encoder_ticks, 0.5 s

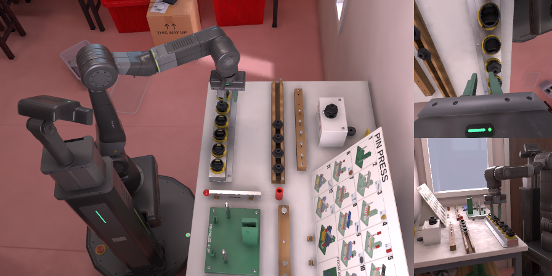R joints 77 20 70 4 88 119, 121 -466 103, 8 -2 -100, 27 96 0, 26. Torso joints 177. Base. Camera -758 -384 1155, 57 1 -82, -13 -99 -11
2921,2271,2846,2097,3048,3402,26,177,0,0,2048

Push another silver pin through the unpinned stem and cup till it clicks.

3077,2402,2680,2317,2968,3370,22,177,0,0,2048
